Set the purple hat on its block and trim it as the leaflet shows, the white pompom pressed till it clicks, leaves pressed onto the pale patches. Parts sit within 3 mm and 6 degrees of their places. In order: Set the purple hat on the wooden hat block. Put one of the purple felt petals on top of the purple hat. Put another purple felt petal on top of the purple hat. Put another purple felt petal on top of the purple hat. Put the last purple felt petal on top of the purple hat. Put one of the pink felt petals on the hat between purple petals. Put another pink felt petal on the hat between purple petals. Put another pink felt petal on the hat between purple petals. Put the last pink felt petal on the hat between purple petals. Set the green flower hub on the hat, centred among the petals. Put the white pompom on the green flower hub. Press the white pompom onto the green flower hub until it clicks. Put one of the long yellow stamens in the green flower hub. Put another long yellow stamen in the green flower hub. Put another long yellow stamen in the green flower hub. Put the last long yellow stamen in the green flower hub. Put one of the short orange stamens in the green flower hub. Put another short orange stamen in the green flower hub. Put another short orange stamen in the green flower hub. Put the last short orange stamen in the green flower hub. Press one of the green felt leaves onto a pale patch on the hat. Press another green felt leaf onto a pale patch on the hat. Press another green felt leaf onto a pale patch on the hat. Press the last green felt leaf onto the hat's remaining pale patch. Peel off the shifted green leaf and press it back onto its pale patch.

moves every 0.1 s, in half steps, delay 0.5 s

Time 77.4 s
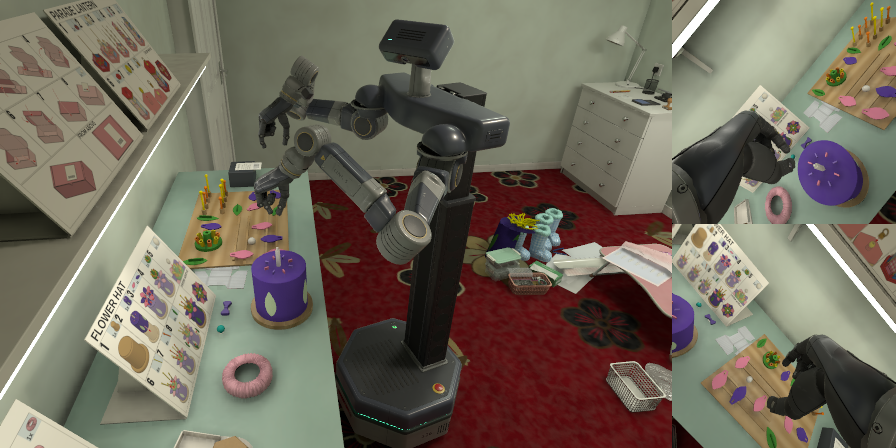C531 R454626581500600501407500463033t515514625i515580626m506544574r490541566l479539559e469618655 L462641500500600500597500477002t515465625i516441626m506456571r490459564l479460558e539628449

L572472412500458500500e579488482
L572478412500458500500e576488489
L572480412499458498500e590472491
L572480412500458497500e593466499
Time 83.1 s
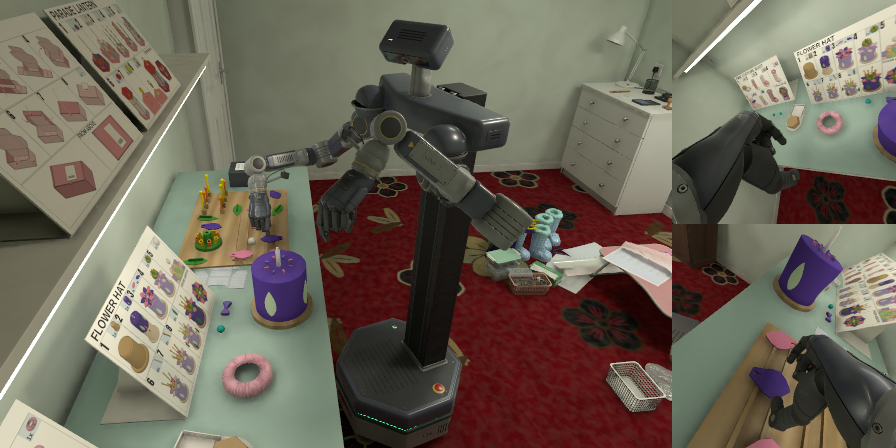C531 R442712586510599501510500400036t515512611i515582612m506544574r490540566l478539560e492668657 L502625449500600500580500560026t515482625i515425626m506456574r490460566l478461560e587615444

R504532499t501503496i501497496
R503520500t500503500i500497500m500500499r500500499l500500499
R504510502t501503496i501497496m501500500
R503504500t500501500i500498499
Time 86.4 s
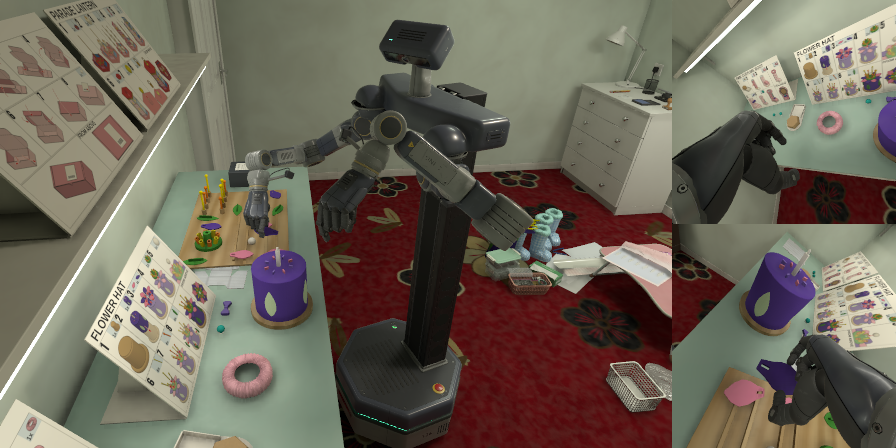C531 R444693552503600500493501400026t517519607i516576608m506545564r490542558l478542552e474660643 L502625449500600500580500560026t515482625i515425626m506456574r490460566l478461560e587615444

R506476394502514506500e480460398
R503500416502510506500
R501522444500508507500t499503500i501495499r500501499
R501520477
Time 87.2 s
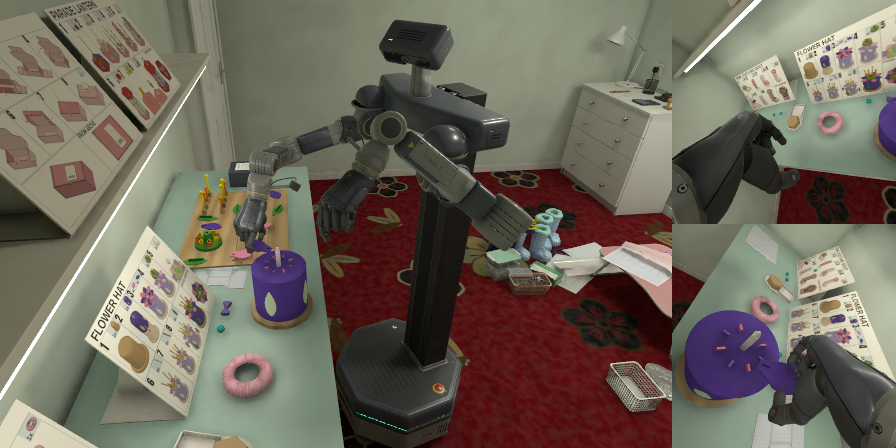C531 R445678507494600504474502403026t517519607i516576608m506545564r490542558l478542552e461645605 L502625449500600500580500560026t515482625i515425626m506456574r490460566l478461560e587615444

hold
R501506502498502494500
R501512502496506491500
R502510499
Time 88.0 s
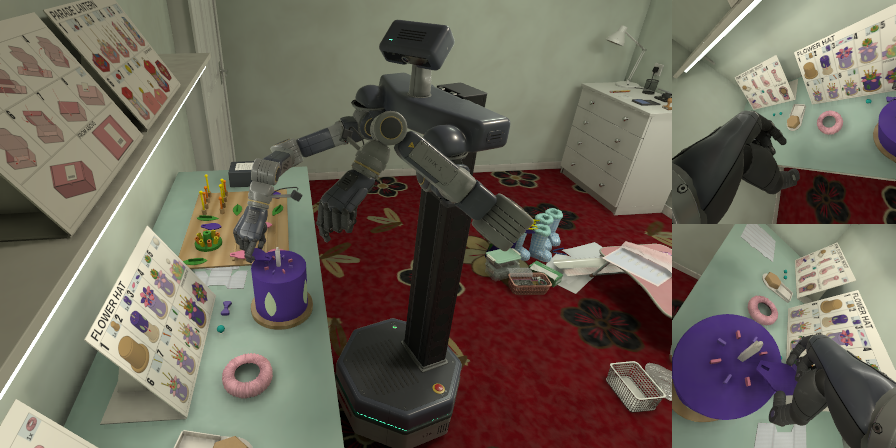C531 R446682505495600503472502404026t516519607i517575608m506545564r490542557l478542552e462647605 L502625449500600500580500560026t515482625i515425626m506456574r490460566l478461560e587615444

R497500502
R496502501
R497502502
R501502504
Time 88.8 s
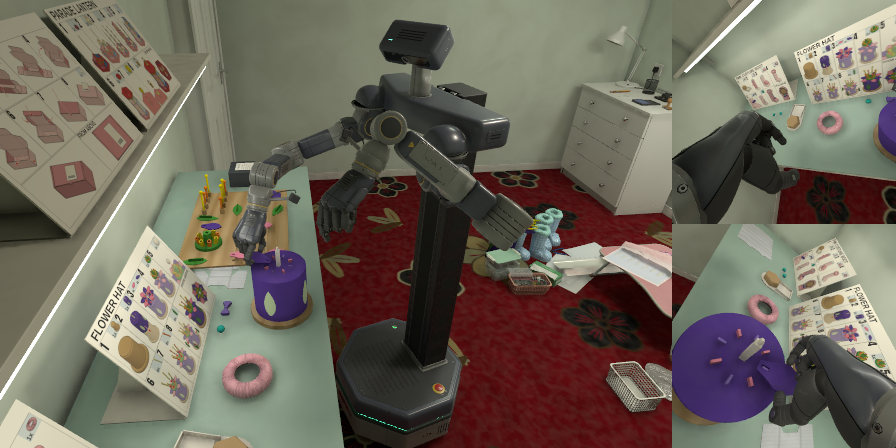C531 R445684505497600502471501404026t516519607i517575608m506545564r490542557l478542552e462648605 L502625449500600500580500560026t515482625i515425626m506456574r490460566l478461560e587615444

R502504503
hold
hold
hold
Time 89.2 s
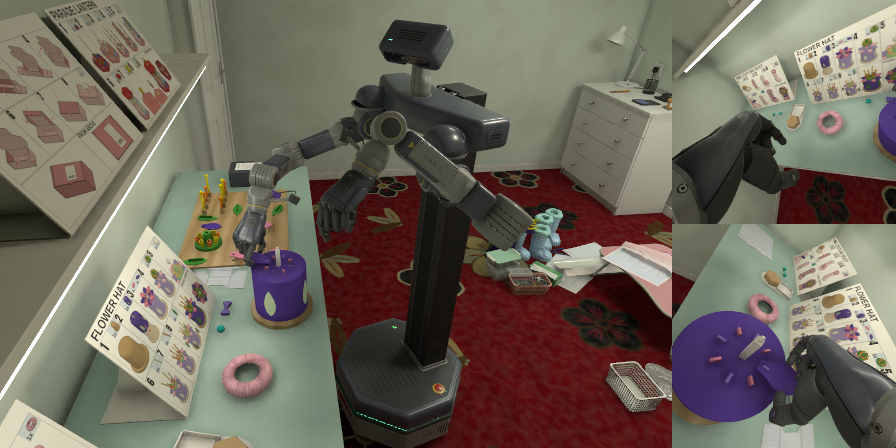C531 R445685505497600502471501404026t516519607i517575608m506545564r490542557l478542552e462648605 L502625449500600500580500560026t515482625i515425626m506456574r490460566l478461560e587615444

hold
hold
hold
R502498503
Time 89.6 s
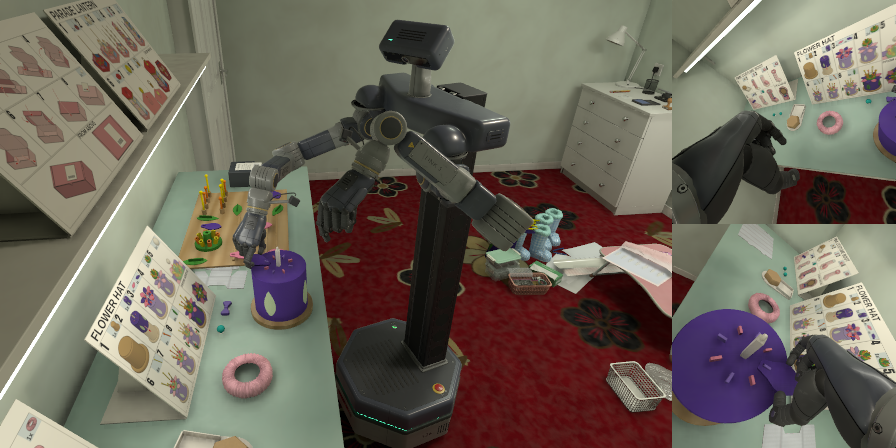C531 R445686505497600502471501404026t516519607i517575608m506545564r490542557l478542552e462649605 L502625449500600500580500560026t515482625i515425626m506456574r490460566l478461560e587615444

hold
Rt501504499i500496499
hold
Rt501503499i500497499
Rt500501500i500499500
R502496503t499499500i500501500
R501494502t498498501i500502500
R500492503t499497501i500503500
R502484503t500497501m500499504r500500503l500499502
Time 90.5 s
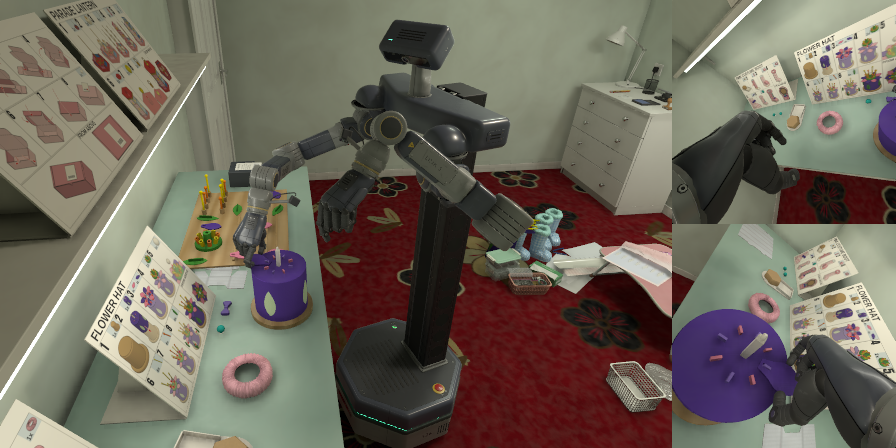C531 R445686505496600502471501404026t516519607i516575608m506545564r490542557l478542552e462649605 L502625449500600500580500560026t515482625i515425626m506456574r490460566l478461560e587615444

R500474507t500497501i499503502m500500506r500500504l501497503
R491466522t500497503i499503504m500500506r500499503l500499503
R480462544501500502500m500500505r500500502e490480530
R465474578501500504500m500499504r500498504l500500502e492488560
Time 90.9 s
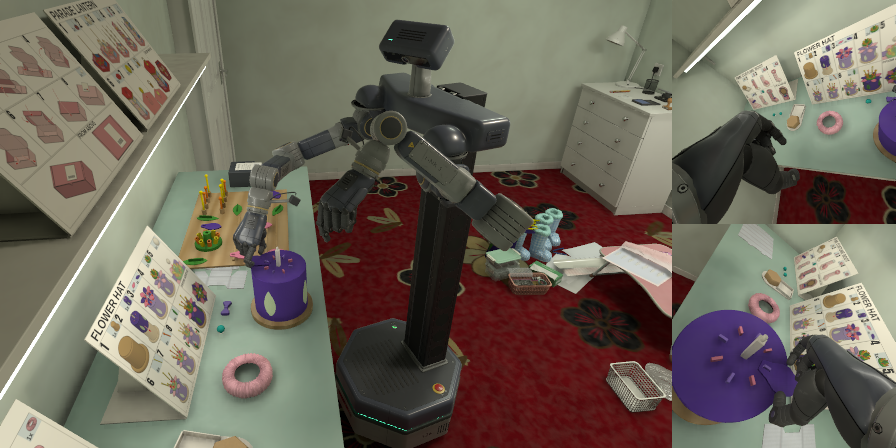C531 R445685505497600502471501404028t515518607i516576608m506545564r490542557l478542552e462649605 L502625449500600500580500560026t515482625i515425626m506456574r490460566l478461560e587615444

R451492606502500506500
R445510615502500506500r500498503
R446518612502500506500r500500502l500500502
R446524609502500506500e525518578
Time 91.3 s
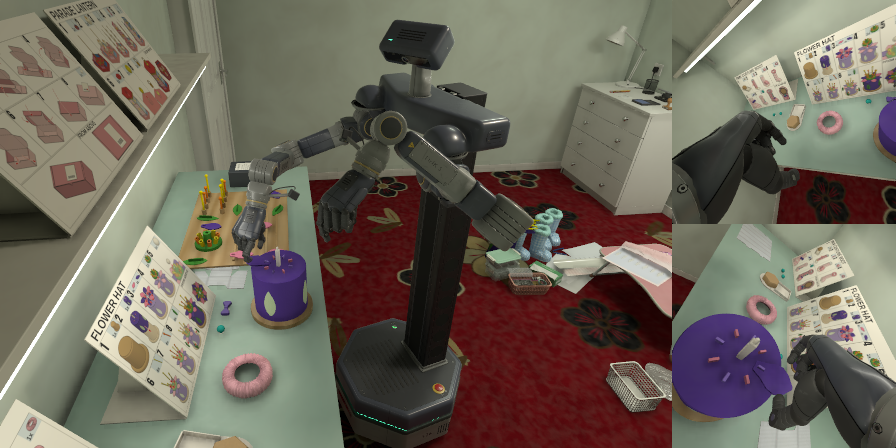C531 R444680507496600502471501404033t515514609i515580610m506544570r490542560l479539555e461647607 L502625449500600500580500560026t515482625i515425626m506456574r490460566l478461560e587615444

R445528607502500506500e527514574
R446532609502502506500r500500501l501500501
R446534609503502508500
R445536607503500508500
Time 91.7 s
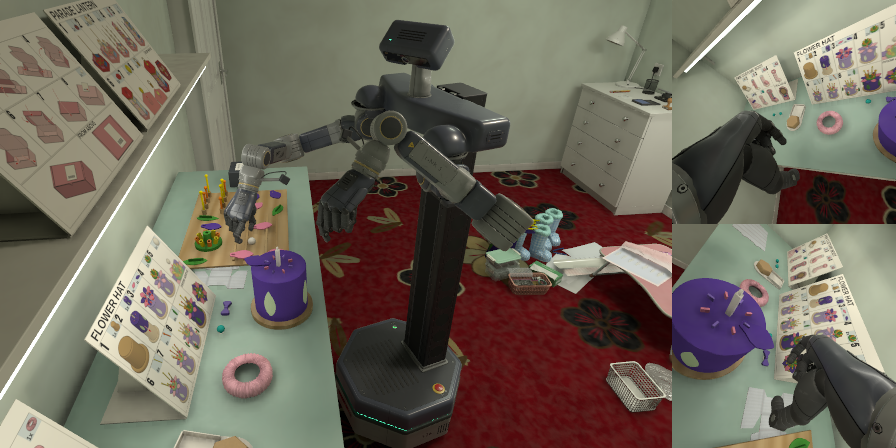C531 R434678527492600503470501404034t515513611i515581612m506543574r490540564l478539557e462648624 L502625449500600500580500560026t515482625i515425626m506456574r490460566l478461560e587615444

R447538606502500506500l500500501e532514544
R447540606502502506500e530510538
R445542605502502506500e527512527
R447546603502500506500e521512519
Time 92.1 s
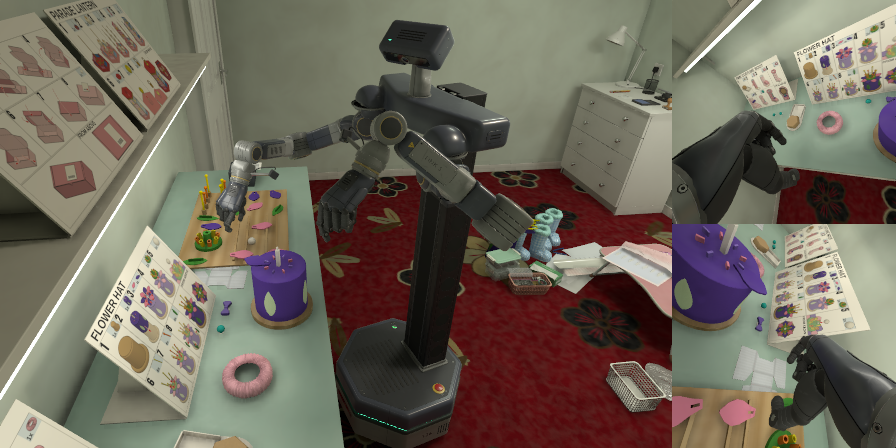C531 R421684552487599505470500405034t515513611i515581612m506543574r490540566l478539559e469653641 L502625449500600500580500560026t515482625i515425626m506456574r490460566l478461560e587615444

R447548601503500508500e517510513
R446552599503500508500e511508505
R448554595503500508500e505508496
R458554575502500506500e497508490
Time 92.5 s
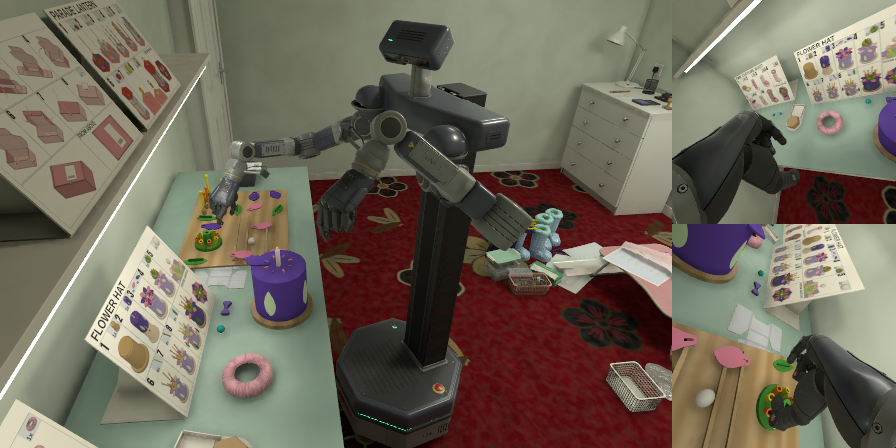C531 R408693575482598506469500405034t515513611i515581612m506543574r490540566l479539560e477657651 L502625449500600500580500560026t515482625i515425626m506456574r490460566l478461560e587615444

R469546550501500504500e494506485
R486526525e495502489
R498506507
hold
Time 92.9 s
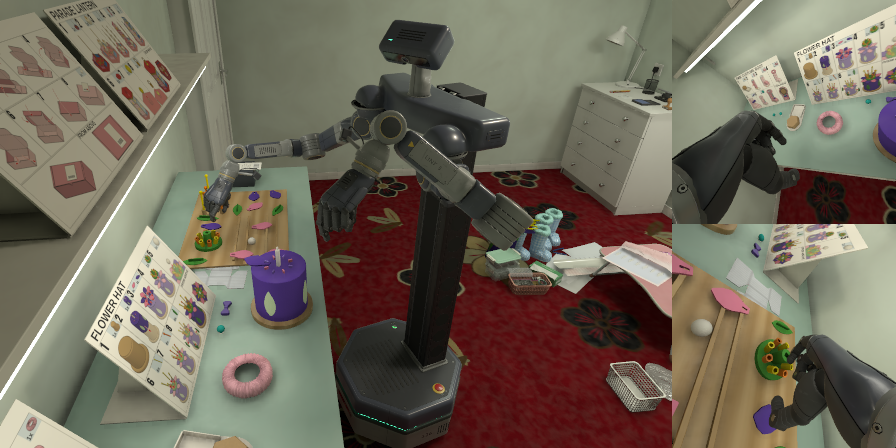C531 R394706601477597508469500405034t515513611i515581612m506543574r490540566l478539560e481660654 L502625449500600500580500560026t515482625i515425626m506456574r490460566l478461560e587615444

R503498500501500502500
hold
R500502500
R493518498
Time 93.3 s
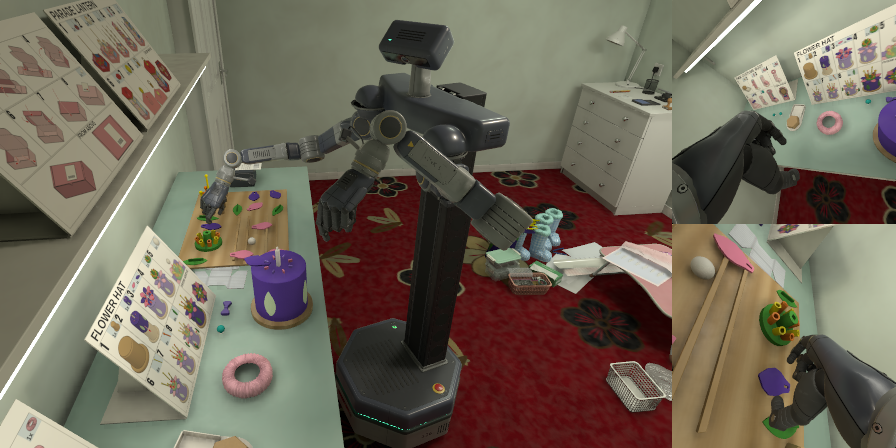C531 R388714610475596508469500405034t515513611i515581612m506543574r490540566l478539560e480661652 L502625449500600500580500560026t515482625i515425626m506456574r490460566l478461560e587615444

R486532495
R488536497
R491532502
R495522504
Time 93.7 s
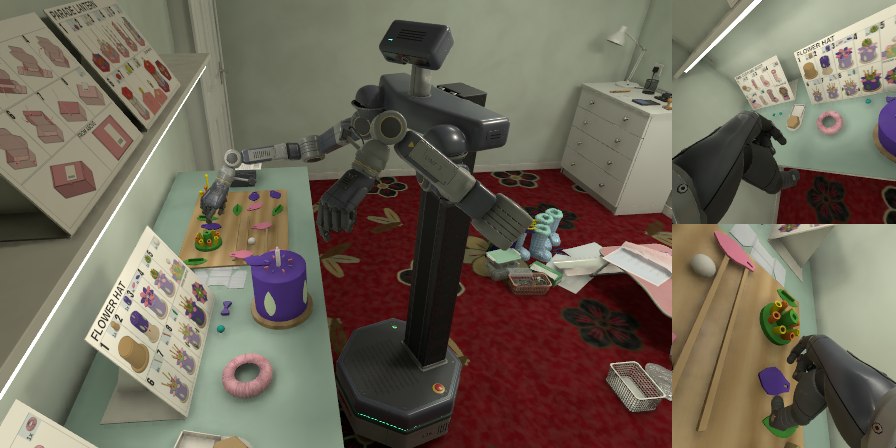C531 R388714610474596509469500405034t515513611i515581612m506543574r490540566l478539560e480661652 L502625449500600500580500560026t515482625i515425626m506456574r490460566l478461560e587615444

R498510501
Rt501505496i501495497
R500510503
Ri501495497
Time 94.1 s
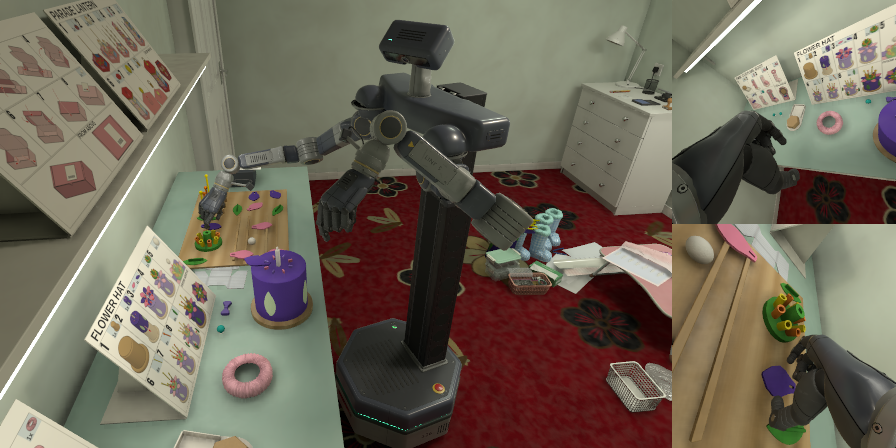C531 R385721609474596508469500405034t515513611i515581612m506543574r490540566l478539560e477662647 L502625449500600500580500560026t515482625i515425626m506456574r490460566l478461560e587615444

Rt501503498i501496499
Ri500498500
Rt500504499i500496499m500500498r500500497l501500498
Rm500500497
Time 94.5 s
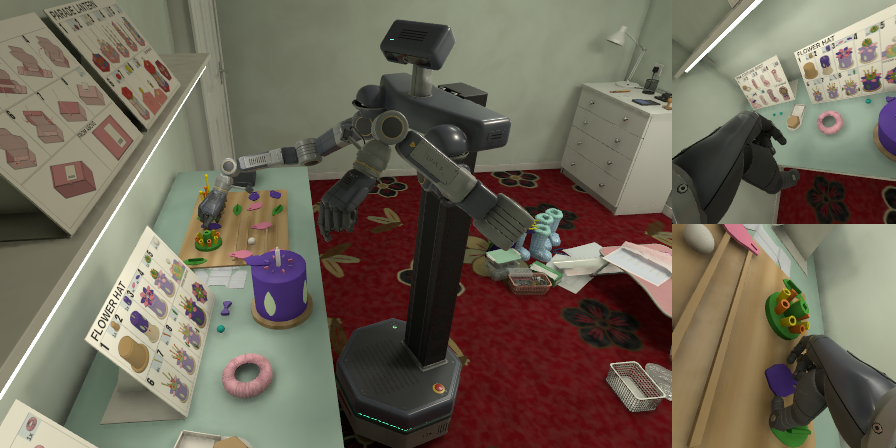C531 R384722609474596508469500405033t515514610i515580610m506543574r490540566l478539560e477662646 L503625449500600500580500560026t515482625i515425626m506456574r490460566l478461560e587615444

Rm500500497r500500497l501500497
Rm500500497r500500497
Rm500500497r500500497l500500498
R502498503m500500497r500500497l500500498
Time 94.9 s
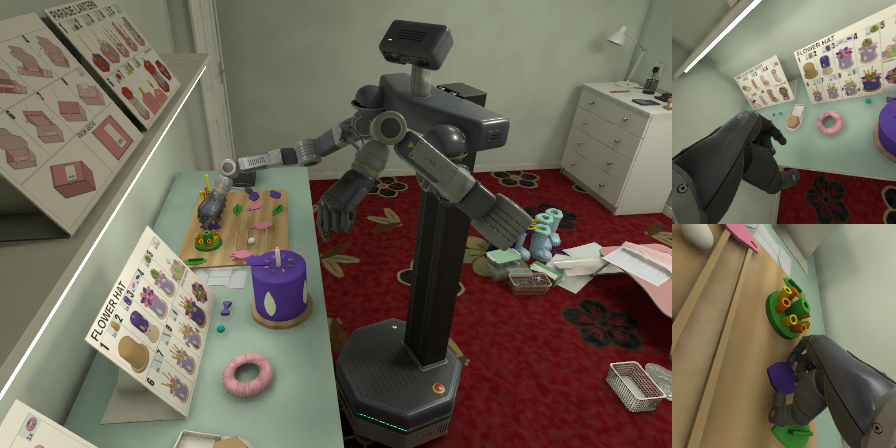C531 R384723609474596508469500405026t516518606i516576607m506543574r490540566l478539560e477662646 L502625449500600500580500560026t515482625i515425626m506456574r490460566l478461560e587615444

R502492503
R502486503m500500497r500501497l500501498
R503482500
R503486500
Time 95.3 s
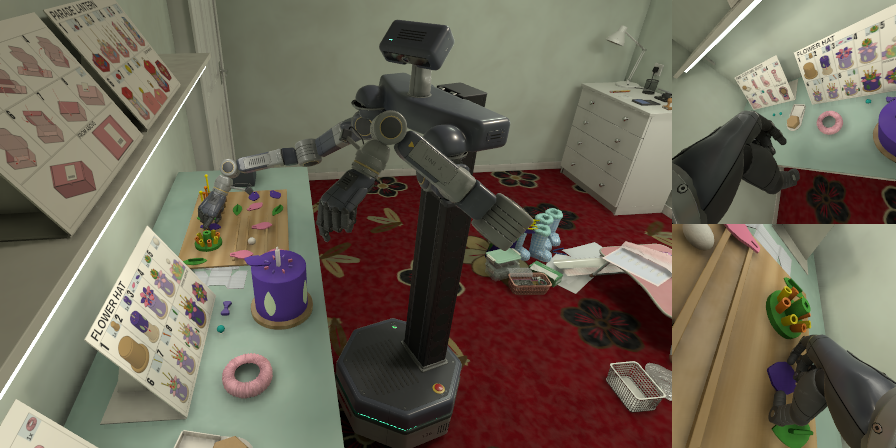C531 R384723610474596508469500405026t516519606i516576607m506543570r490540562l479539556e477662646 L502625449500600500580500560026t515482625i515425626m506456574r490460566l478461560e587615444

Rm500501498r500501499l500501498
hold
hold
hold
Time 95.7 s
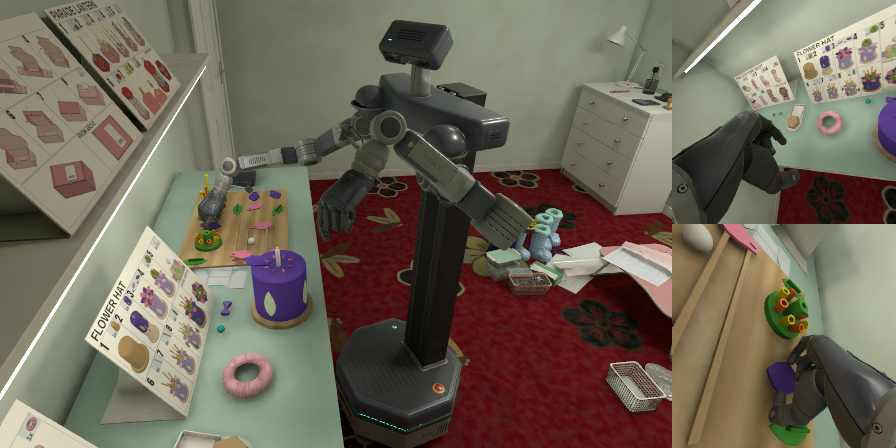C531 R384721610474596509469500405026t516519606i516576607m506544566r490541559l479540554e477661647 L502625449500600500580500560026t515482625i515425626m506456574r490460566l478461560e587615444

hold
R503498498
hold
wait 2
R510472490500502500500
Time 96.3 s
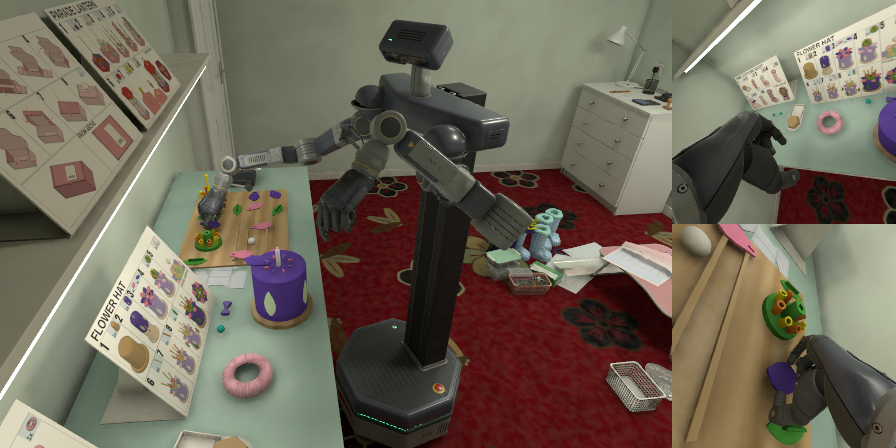C531 R384721610474596509469500405027t516519606i516576607m506545564r490541558l478541552e477661647 L502625449500600500580500560026t515482625i515425626m506456574r490460566l478461560e587615444

R522442476499502498500e507488527
R536424458499502496500
R549418442499504496500
R556418434499504496500
R559422432499504496500e498480514
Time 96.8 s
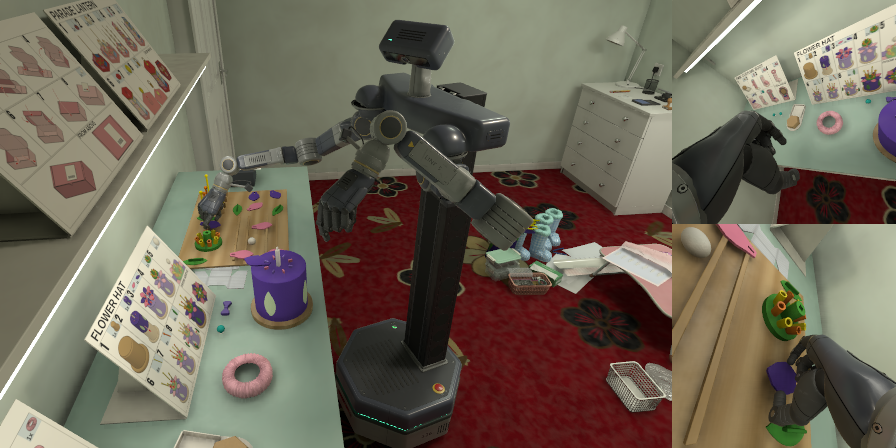C531 R384720609474596509469500405027t516519606i516576607m506545564r490541558l478541552e477661647 L502625449500600500580500560026t515482625i515425626m506456574r490460566l478461560e587615444

R560426429499504496500e489474508
R560426426498504494500
R563430424498504494500
R563432424499504496500
